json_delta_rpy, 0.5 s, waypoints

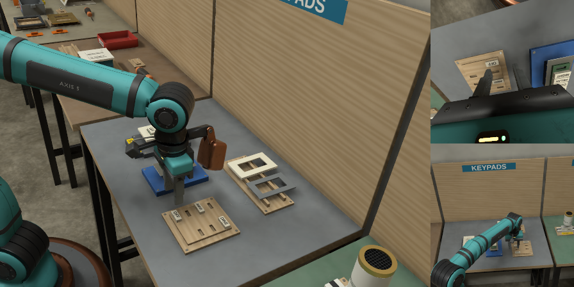R 335 -373 71, 0 0 -100, 29 96 1, 45. Camera -109 -909 670, 61 57 -55, 70 -72 4

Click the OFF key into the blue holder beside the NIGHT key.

{"arm": {"position": {"x": -16.3, "y": -22.6, "z": -18.2}, "rotation": {"roll": -0.3, "pitch": 0.3, "yaw": -0.6}}}
